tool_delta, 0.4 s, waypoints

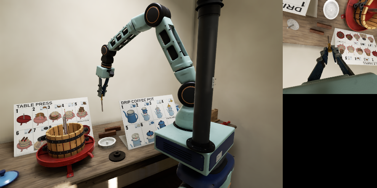R -264 172 944, -27 94 21, -59 1 -81, 17. Base. Camera 481, 0 19 98, 100 1 0

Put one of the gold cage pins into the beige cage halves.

R541637480489500470483 B500500500
